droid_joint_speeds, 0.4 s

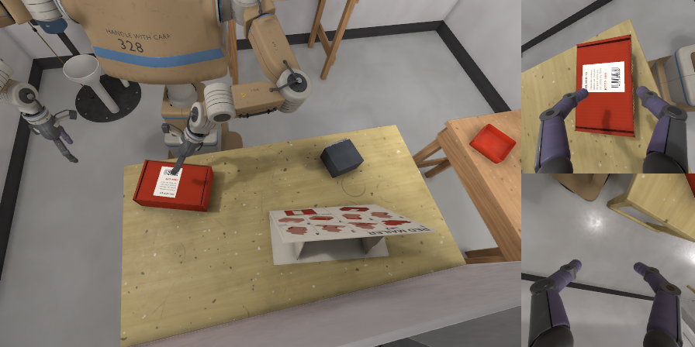R joints 102 59 -113 134 -73 -15 133, 312 -333 131, 17 1 -98, 85 50 15, 80, tips 0 -49 146, 0 48 147. L joints 74 28 -75 110 -67 -14 153, 384 40 167, 15 -53 -83, -96 10 -24, 73, tips 0 51 146, 0 -38 146. Torso joints 547. Base. Camera 747 265 889, -40 6 -91, 4 100 5

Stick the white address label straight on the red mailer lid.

[0.00, 0.00, 0.00, -0.01, 0.00, 0.00, -0.01, 0.36, 0.000, 0.000, 0.000, 0.000, 0.000, 0.000, -0.10, 0.31, 0.12, 0.48, 0.09, -0.14, 0.05, 0.48, 0.000, -0.014, 0.000, 0.000, 0.000, 0.000, 0.000, 0.000, 0.000, 0.000]
